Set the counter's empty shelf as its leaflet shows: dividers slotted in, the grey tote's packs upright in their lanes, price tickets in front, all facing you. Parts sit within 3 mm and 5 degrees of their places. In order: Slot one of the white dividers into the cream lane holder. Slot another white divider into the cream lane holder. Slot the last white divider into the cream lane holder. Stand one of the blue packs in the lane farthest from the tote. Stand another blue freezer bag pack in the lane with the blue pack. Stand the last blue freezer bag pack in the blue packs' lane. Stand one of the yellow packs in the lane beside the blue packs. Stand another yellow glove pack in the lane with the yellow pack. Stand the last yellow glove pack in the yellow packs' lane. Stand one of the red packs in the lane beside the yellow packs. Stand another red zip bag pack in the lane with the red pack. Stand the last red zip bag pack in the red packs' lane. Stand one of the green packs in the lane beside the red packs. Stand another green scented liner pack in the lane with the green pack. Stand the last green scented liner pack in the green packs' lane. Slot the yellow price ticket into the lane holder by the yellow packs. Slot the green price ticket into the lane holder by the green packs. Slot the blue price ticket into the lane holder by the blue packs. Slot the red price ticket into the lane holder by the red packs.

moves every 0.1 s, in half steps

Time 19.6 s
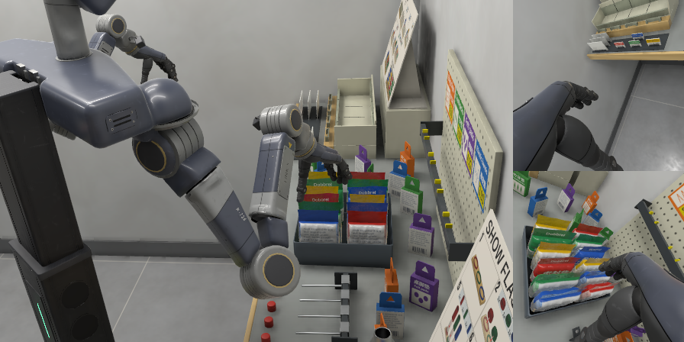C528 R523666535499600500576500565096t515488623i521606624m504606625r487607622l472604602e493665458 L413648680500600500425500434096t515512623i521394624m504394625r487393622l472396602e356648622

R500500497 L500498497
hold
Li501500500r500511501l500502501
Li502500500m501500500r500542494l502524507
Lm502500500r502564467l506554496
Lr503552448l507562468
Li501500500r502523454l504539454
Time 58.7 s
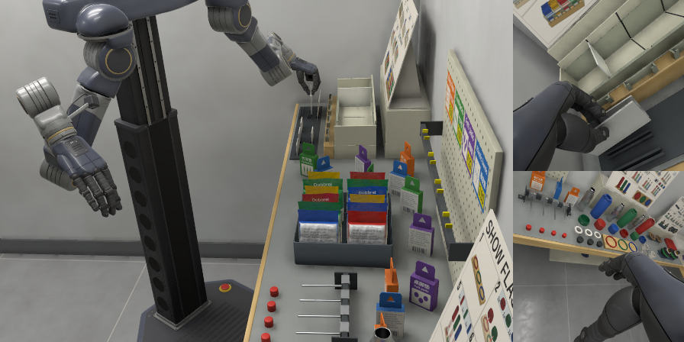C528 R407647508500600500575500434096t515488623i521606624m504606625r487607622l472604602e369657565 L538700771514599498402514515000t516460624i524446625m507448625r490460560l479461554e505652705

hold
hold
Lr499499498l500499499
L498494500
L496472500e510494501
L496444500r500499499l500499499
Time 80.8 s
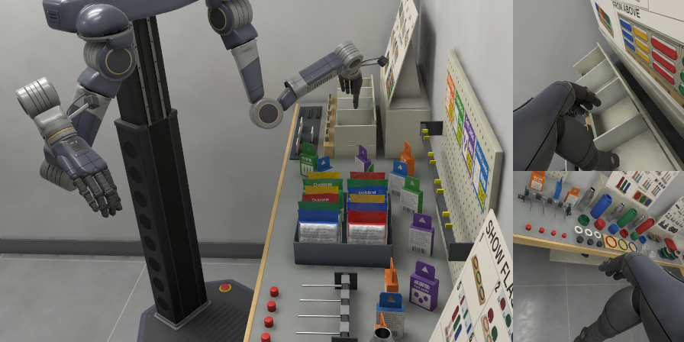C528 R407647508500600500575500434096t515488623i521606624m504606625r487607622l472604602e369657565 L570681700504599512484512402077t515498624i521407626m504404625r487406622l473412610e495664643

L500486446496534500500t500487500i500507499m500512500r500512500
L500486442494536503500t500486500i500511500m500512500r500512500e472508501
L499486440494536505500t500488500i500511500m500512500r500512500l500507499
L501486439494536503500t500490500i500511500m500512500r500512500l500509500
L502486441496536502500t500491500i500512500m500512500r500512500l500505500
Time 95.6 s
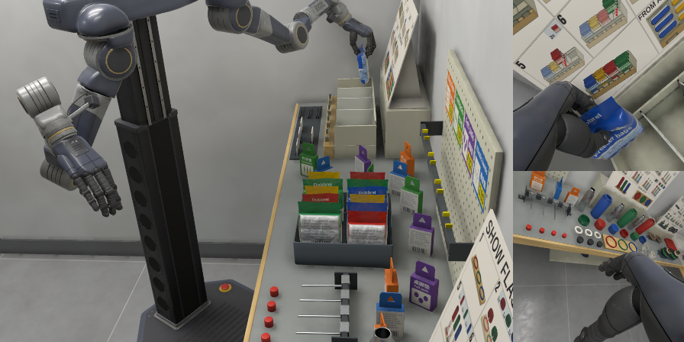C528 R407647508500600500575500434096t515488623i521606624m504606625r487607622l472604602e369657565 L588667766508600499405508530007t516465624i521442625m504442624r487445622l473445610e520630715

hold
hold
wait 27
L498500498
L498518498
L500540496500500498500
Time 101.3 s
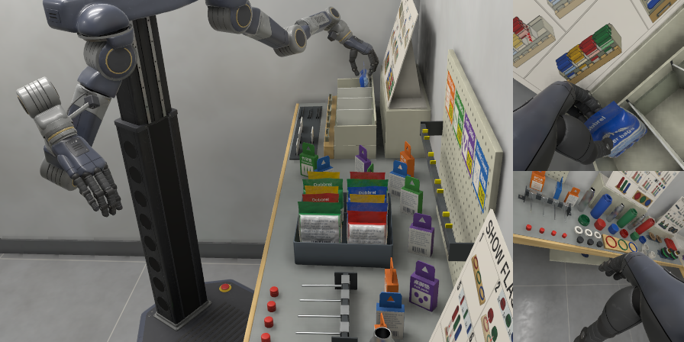C528 R407647508500600500575500434096t515488623i521606624m504606625r487607622l472604602e369657565 L588683766508600498405508530033t515477624i521429625m504429626r488428621l473427610e518632714

L502432498501500506500
L504434500503500510500
L504442500501500512500
L502466500
L498488500500500502500
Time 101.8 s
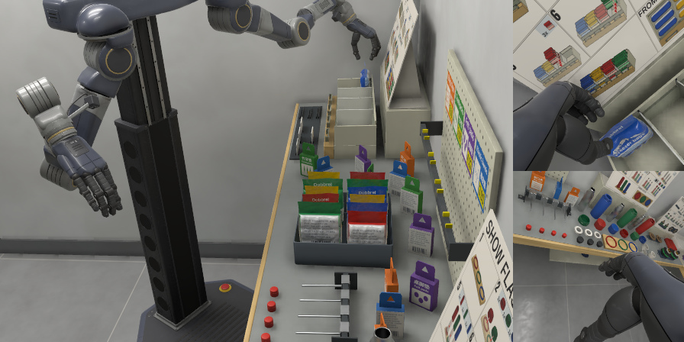C528 R407647508500600500575500434096t515488623i521606624m504606625r487607622l472604602e369657565 L589668765501600500405501530033t515477624i521429625m504429626r488428621l473427610e521627715

hold
hold
hold
hold
L498498498
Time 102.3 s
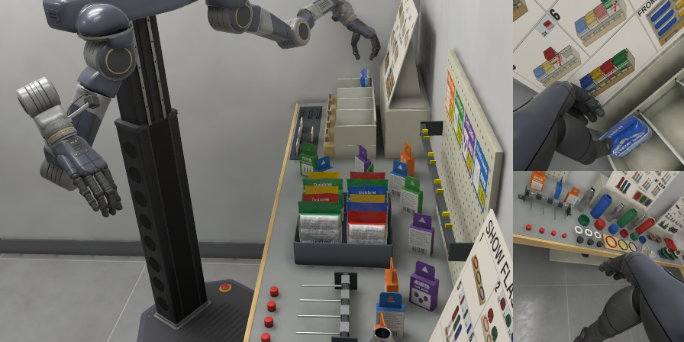C528 R407647508500600500575500434096t515488623i521606624m504606625r487607622l472604602e369657565 L589668765500600500405500530033t515477624i521429625m504429626r488428621l473427610e521627715

L498498496
hold
hold
hold
L500522502499496494500t500498500m500501500r500504500l500503500
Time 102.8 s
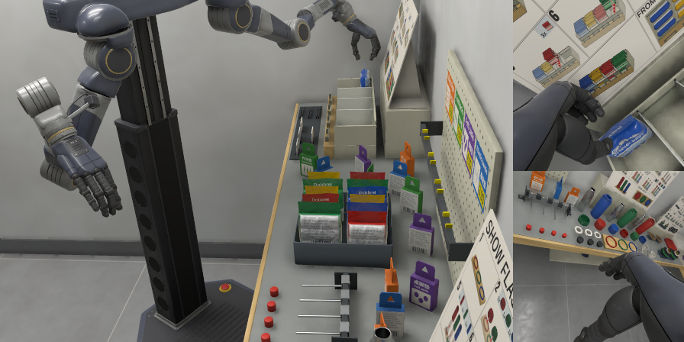C528 R407647508500600500575500434096t515488623i521606624m504606625r487607622l472604602e369657565 L589668765501600500404501529033t515477624i521429625m504429626r488428621l473427610e521627715

L502546502497492490500t500493499i500503500m500502500
L500556502497494492500t500499500i501500500m500501500l500503500
L498554502t500496499i500503499m500502499
L498548500t500500501i500503500m500503500
L498540498t500498500i500502500m500501500
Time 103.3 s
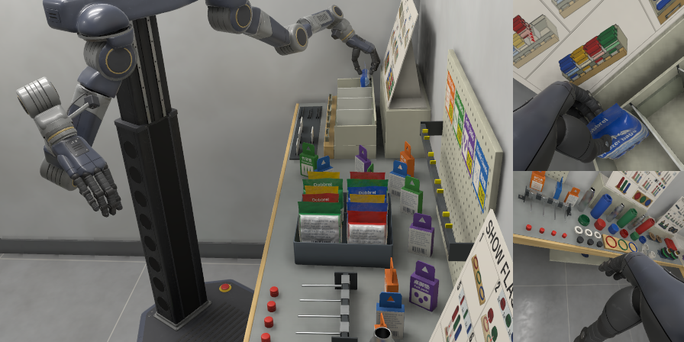C528 R407647508500600500575500434096t515488623i521606624m504606625r487607622l472604602e369657565 L590682765505600498404506526026t515473624i521432625m504432625r488432621l473430610e519631714

L498536498t501494499i500503500m500502500
L498532500t500501500i500501500m500501500
L498516500
hold
L498504498m500497501
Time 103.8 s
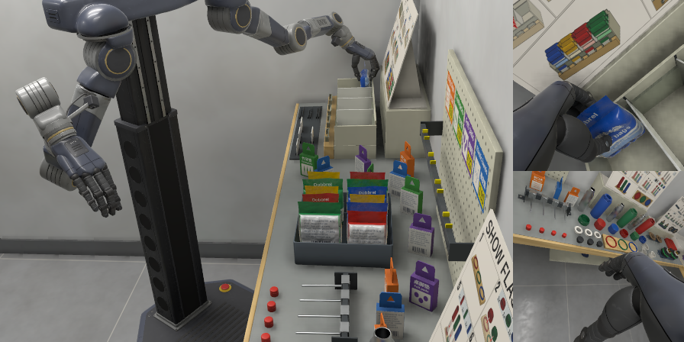C528 R407647508500600500575500434096t515488623i521606624m504606625r487607622l472604602e369657565 L589688765506600499404506526024t515473624i521434625m504435624r488432621l473430610e519631715

Lt500496500i500503500m500502501r500503500l500504500
Lt500495500i500504500m500503501r500509500l500505500
Lt500495500m500503501r500506500l500506500
Lt500495500i500504500m500504500r500504500l500506500
Lt500495500i500504500m500504500r500503500
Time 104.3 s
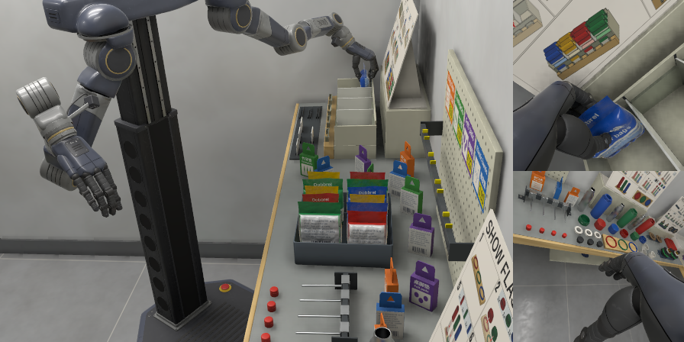C528 R407647508500600500575500434096t515488623i521606624m504606625r487607622l472604602e369657565 L590689765506600499404506526017t515470625i521437625m504439625r488439621l472437610e519632715

Lt500494499i500505500
Li500502500m500501500r500505500l500504500
Lt501490497i500505498m500502499r500505500l500505500
Lt501486496i499507498m500503499
Lt501486496
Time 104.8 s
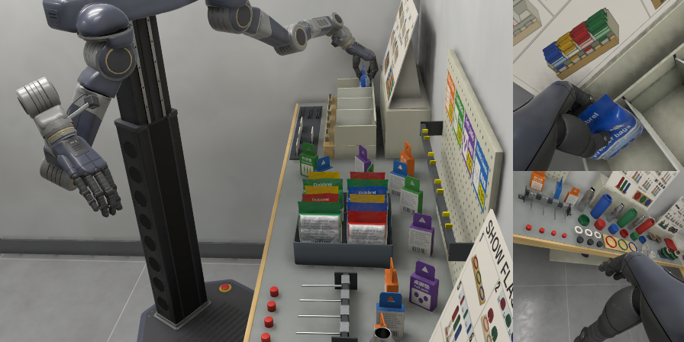C528 R407647508500600500575500434096t515488623i521606624m504606625r487607622l472604602e369657565 L590689765505600498404506526009t515465624i521440625m504442625r488444622l472444610e519631715

L498496500m500503499
L498482500i500506498
L498468500r500502500
L498456500
L498446500t501490497
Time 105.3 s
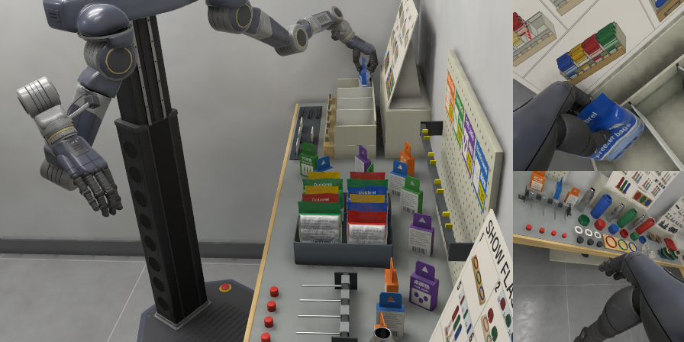C528 R407647508500600500575500434096t515488623i521606624m504606625r487607622l472604602e369657565 L589682765505600499404506526007t515464624i521441625m504442625r487444623l472444610e519632714

L496438500r500502499
L494434499t501491497
L496442498r500502499
L496456500i500505499
L496476500t500492498
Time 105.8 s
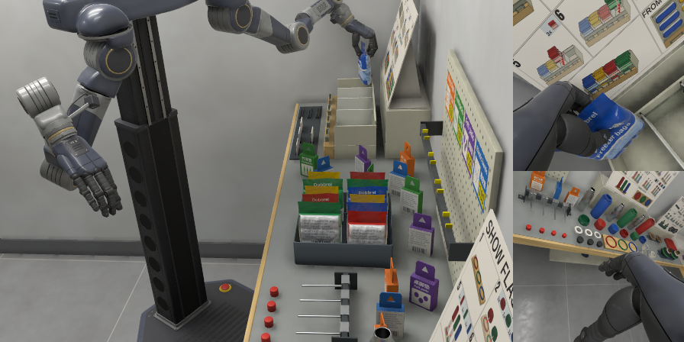C528 R407647508500600500575500434096t515488623i521606624m504606625r487607622l472604602e369657565 L589668765505600499404506526007t516464624i521440626m504442625r487445622l472444610e521630714

hold
Ll500501500
Lt500492498m500502500r500502500
Lt500493498i500504499
Lt500494499
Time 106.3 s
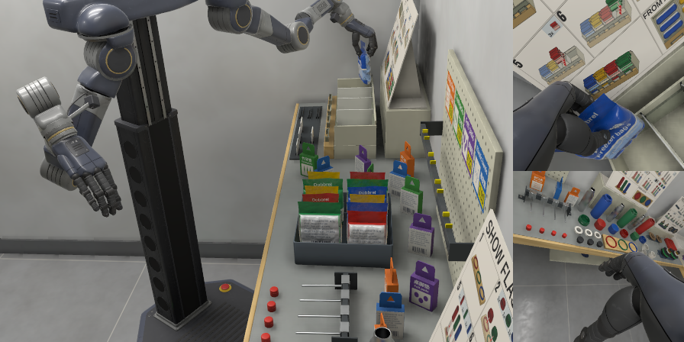C528 R407647508500600500575500434096t515488623i521606624m504606625r487607622l472604602e369657565 L589667765505600498404506526008t516465624i521440626m504442625r487445623l472445610e521630714

Lt500495499i500503499r500503499l500501500
Lt500496499
hold
hold
Lt499495499r501502499
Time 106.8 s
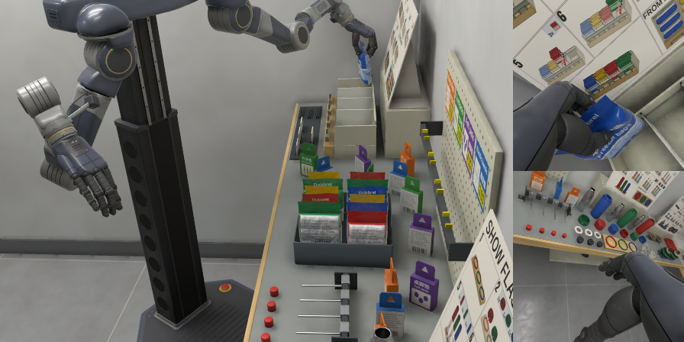C528 R407647508500600500575500434096t515488623i521606624m504606625r487607622l472604602e369657565 L589667765505600498404506526010t516466625i521440626m504443625r487446622l472446610e521630714

hold
Lt499496499
L496510498500502498500m500501500
L494530499501508494500
L492548501501510492500
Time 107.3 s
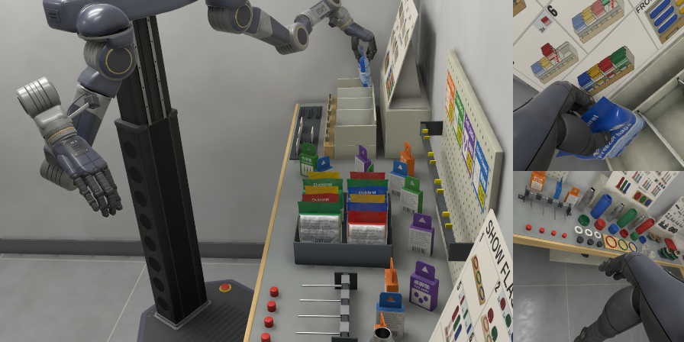C528 R407647508500600500575500434096t515488623i521606624m504606625r487607622l472604602e369657565 L589671765507600499404507529011t516467625i521440626m504443626r487446622l472446610e520631714

L492554501499510492500
L496554500500508496500
L498548500502504498500i500502500
L500540498
L500532498
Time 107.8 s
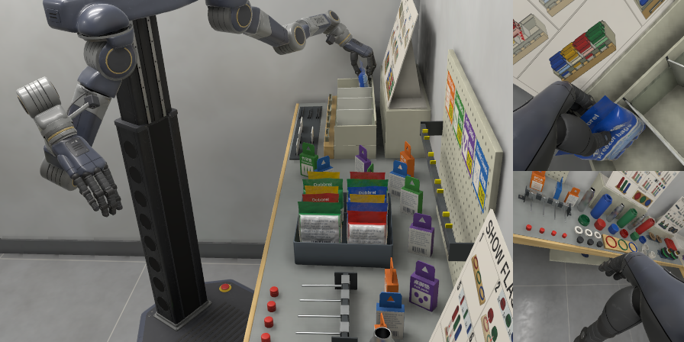C528 R407647508500600500575500434096t515488623i521606624m504606625r487607622l472604602e369657565 L588686765511599498407511534011t516467625i521440626m504443626r487447622l472446610e518631716

L498518500t499496499m500500499r500501500l500499500
Lt499499499i500499499m500497500r500495500l500494500
L496500500t499503499i500497499m500494500r500492499l500490500
Li500496499m500494500l500493500
Lt500503500i499497500r500492499l501493500
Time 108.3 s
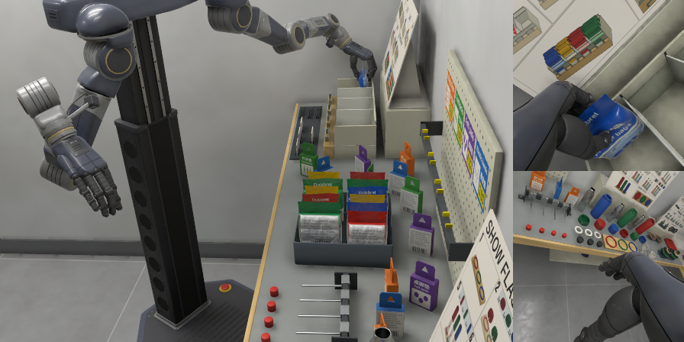C528 R407647508500600500575500434096t515488623i521606624m504606625r487607622l472604602e369657565 L588688765511599498407511534017t515469625i521437625m504438625r487440621l472438610e518631716

Lt500502500m500498500r500495500l500495500
Lt500501500
Lt500499500i500501500r500500501l500499500
Lt500503500i500497500m500496500r500497500l500497500
L496498500r500497500
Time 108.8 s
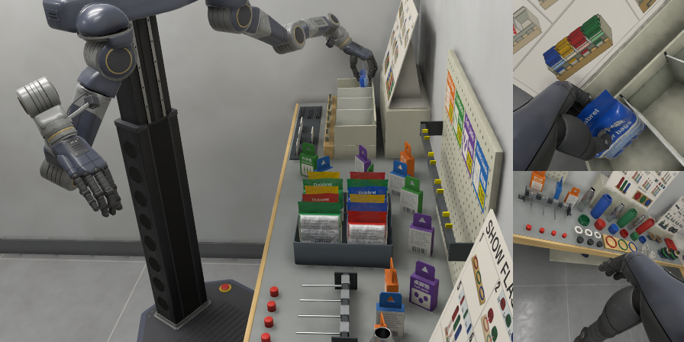C528 R407647508500600500575500434096t515488623i521606624m504606625r487607622l472604602e369657565 L588688765511599498407511534022t515472625i521434626m504434625r487434622l473432610e518631716

Lm500497500
Lt500500499i501500500m500501500r500500501l500500499
Lt500504500i500497500m500497500r500496500l500496500
Ll500496500
hold
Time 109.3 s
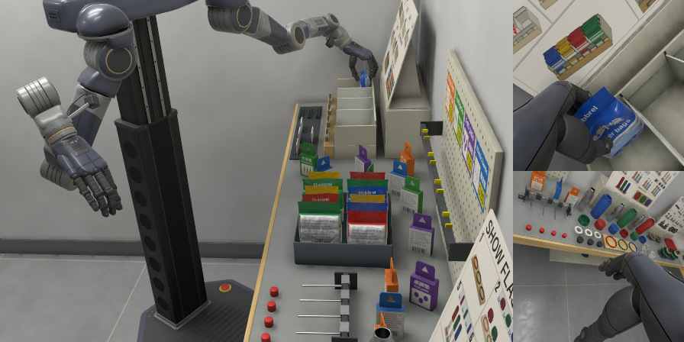C528 R407647508500600500575500434096t515488623i521606624m504606625r487607622l472604602e369657565 L588688766511599498407511534031t515477624i521430626m504430625r487429622l472427609e517631716

Lr500499500
hold
hold
L498484498
L498462498500500502500
L500444498501500506500
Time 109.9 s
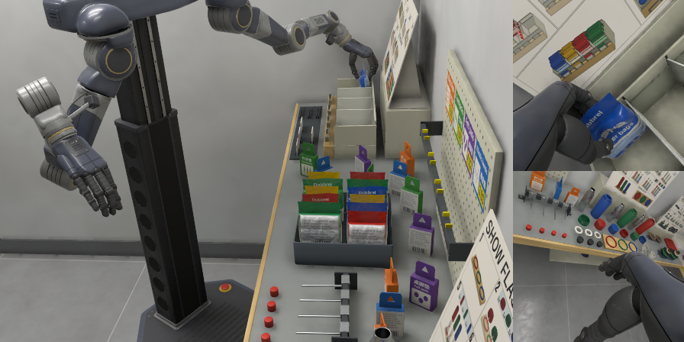C528 R407647508500600500575500434096t515488623i521606624m504606625r487607622l472604602e369657565 L588684766510599499407510534033t515477625i521430626m504430625r487429622l472427609e518631715

L502434500501500508500
L502432498501500510500
L504436498502500514500
L504456500501500510500
L500482500500500504500
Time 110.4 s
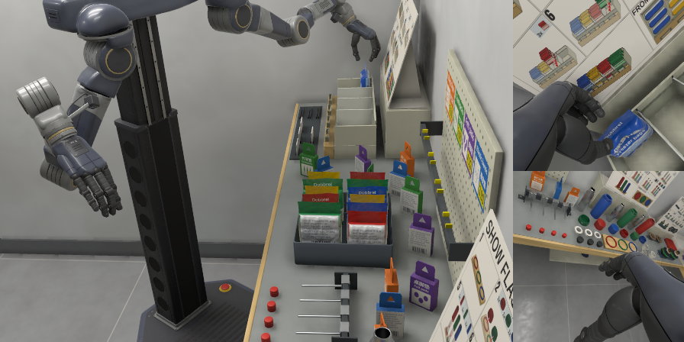C528 R407647508500600500575500434096t515488623i521606624m504606625r487607622l472604602e369657565 L589668765501600500406501534033t515477625i521430626m504430625r487429622l472427609e521625716

hold
hold
hold
L495498470500506500500
L491498441500512500500
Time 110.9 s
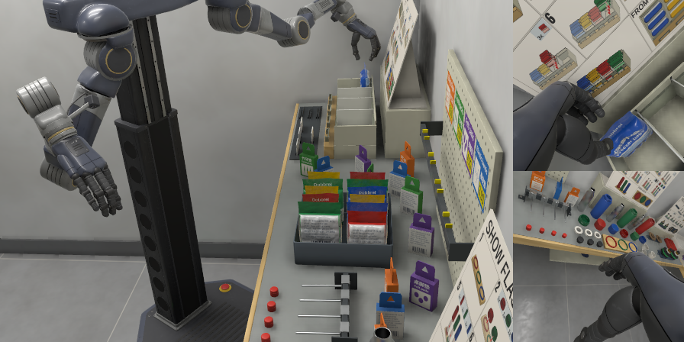C528 R407647508500600500575500434096t515488623i521606624m504606625r487607622l472604602e369657565 L589668763500600500407500536033t515477625i521430626m504430625r487429622l472427609e522627715

L491500417500516500500
L489500399500518500500t500499500r500501500
L486502393500520502500
L486502393498522502500
L486502393498522502500
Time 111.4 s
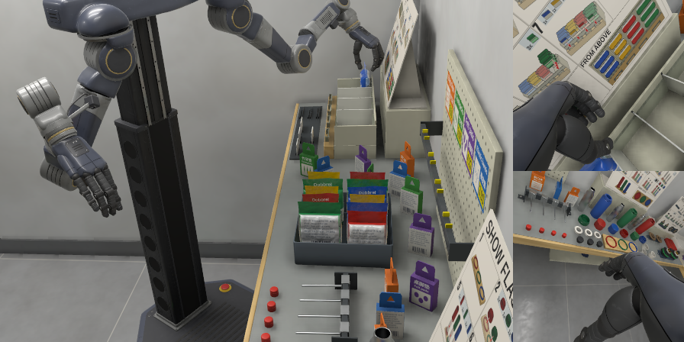C528 R407647508500600500575500434096t515488623i521606624m504606625r487607622l472604602e369657565 L586669736500600501414500552032t515477625i521430626m504430625r487429622l472427609e520645699

L486502395500520502500i500501500l500501500
L486502395498520500500
L486500393498520500500
L486500393500520502500
L488502395500522502500t500499500m500501500
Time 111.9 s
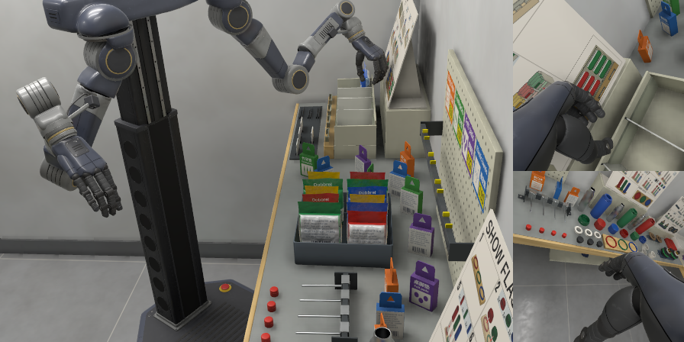C528 R407647508500600500575500434096t515488623i521606624m504606625r487607622l472604602e369657565 L583669706499600502426498567031t515477625i521431626m504430625r487430622l472428609e516655684

L486502397498522500500
L486502397498520500500
L486502395500520502500
L486500395500520502500r500501500l500501500
L486500395498520500500
